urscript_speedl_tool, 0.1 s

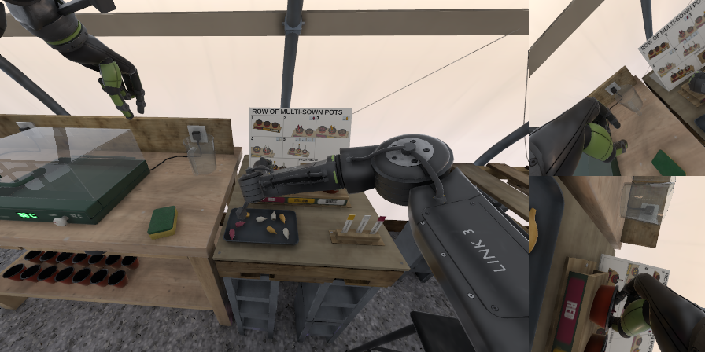R 36 379 517, 67 51 54, -60 -6 80, 10, tips 15 29 125, 15 65 126, 6 43 71, -10 40 63, -21 40 57. L -296 113 413, 0 100 0, -6 0 -100, 12, tips 15 -28 125, 15 -66 125, 6 -44 74, -10 -40 66, -22 -39 59. Base. Camera 461, 0 59 81, 100 0 0

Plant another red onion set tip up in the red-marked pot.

speedl(in_tool([-0.027, 0.001, -0.013, 0.00, 0.00, 0.00]), a=5) # right
rq_move(226) # right
set_thumb([0.000, 0.000, 0.000]) # right
set_index([0.000, 0.000, 0.000]) # right
set_middle([0.000, 0.000, 0.000]) # right
set_ring([0.000, 0.000, 0.000]) # right
set_little([0.000, 0.000, 0.000]) # right
speedl(in_tool([0.000, 0.000, 0.000, 0.00, 0.00, 0.00]), a=5) # left
rq_move(223) # left
set_thumb([0.000, 0.000, 0.000]) # left
set_index([0.000, 0.000, 0.000]) # left
set_middle([0.000, 0.000, 0.000]) # left
set_ring([0.000, 0.000, 0.000]) # left
set_little([0.000, 0.000, 0.000]) # left
set_base([0.000, 0.000, 0.00])
